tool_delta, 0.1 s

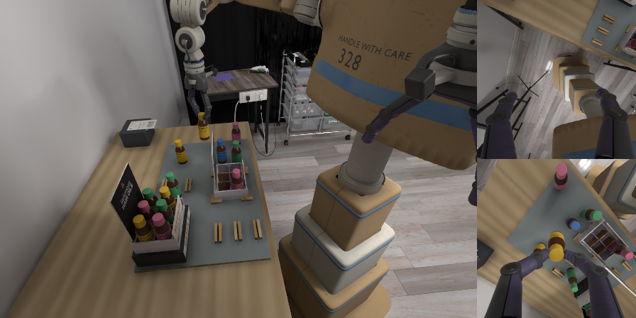R -144 382 722, -2 100 0, 70 1 -71, 18, tips 0 -18 146, 0 17 146. L 233 215 248, 0 100 0, -47 0 88, 126, tips 0 75 146, 0 -74 147. Base. Camera 591, -3 63 78, 100 4 0

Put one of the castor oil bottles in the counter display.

R506551485498501523485t500512496i500482492 L500500500500500500500 B500500500
